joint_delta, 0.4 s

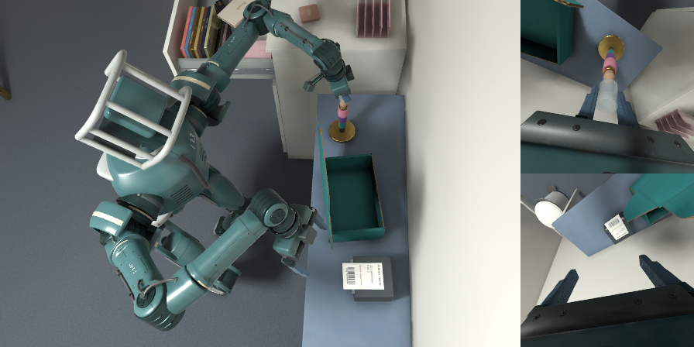R joints 124 26 -95 89 -83 89 -117, 523 -91 386, 44 0 -90, 0 100 0, 110. L joints 107 83 -93 111 83 -95 60, 418 442 236, 23 16 -96, -55 84 1, 32. Torso joints 356. Base. Camera 653 -362 1456, -27 34 -90, 91 40 -13

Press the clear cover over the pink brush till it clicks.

L474508488510483533507468 B500500500
